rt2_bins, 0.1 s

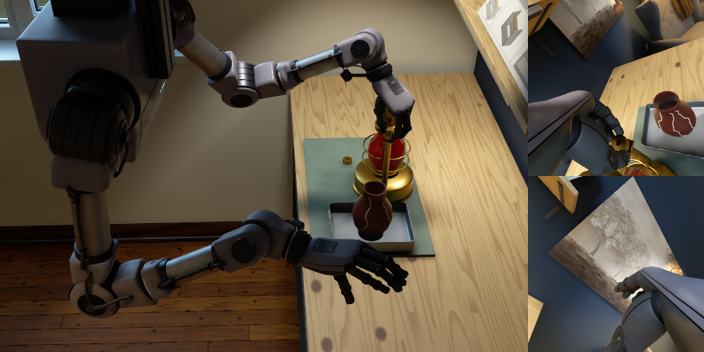R 505 -220 301, 65 -25 -72, 72 -12 69, 96, tips 15 -12 123, 26 105 124, 5 106 125, -16 106 122, -40 102 103. L 552 360 234, 0 1 -100, -73 68 0, 20, tips 16 -29 124, 22 -64 125, 5 -63 125, -11 -40 61, -27 -38 55. Base. Camera 430 -1086 1230, -10 78 -62, 99 11 -2

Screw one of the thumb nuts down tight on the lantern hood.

0 128 128 128 128 128 128 0 128 128 128 128 128 128 128 128 128 128 128 128 128 128 128 128 128 128 128 128 128 238 129 132 129 128 125 129 128 126 129 128 128 128 128 128 129 128 128 128
